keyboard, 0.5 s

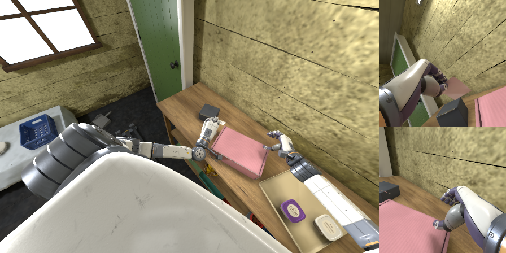R 423 604 338, -30 79 54, 46 -38 80, 59, tips 15 9 124, 21 83 125, 4 84 125, -12 84 122, -28 86 109. L 159 575 439, 45 41 79, -21 91 -36, 0, tips 15 -40 123, 21 -51 125, 5 -51 125, -12 -46 121, -27 -49 109. Base. Head 36 54. Camera 754, 0 81 58, 100 0 0

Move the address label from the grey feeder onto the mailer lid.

L> d87 f1 s96
